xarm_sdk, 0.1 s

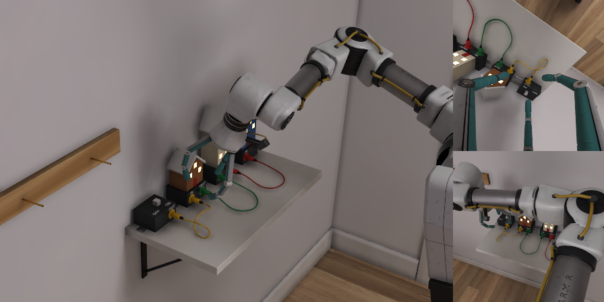R 612 87 140, 40 -4 -92, 1 100 -3, 80, tips 0 -56 200, 36 20 200, -36 20 200. Base. Camera -213 1381 1095, 44 -75 -49, -85 -53 3
arm.set_servo_cartesian([611.9, 86.7, 139.6, -177.8, 23.4, -179.9])
arm.set_gripper_position(389)
arm.move_thumb(0.0, -56.2, 199.6)
arm.move_index(36.4, 20.2, 199.5)
arm.move_middle(-36.3, 20.2, 199.8)
base.move(0.0, 0.0, 0.0)

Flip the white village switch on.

arm.set_servo_cartesian([570.4, 69.2, 156.5, -177.5, 22.8, -179.9])
arm.set_gripper_position(384)
arm.move_thumb(0.0, -52.2, 199.6)
arm.move_index(37.1, 20.7, 199.6)
arm.move_middle(-37.0, 20.8, 199.8)
base.move(-0.1, 0.2, 0.0)
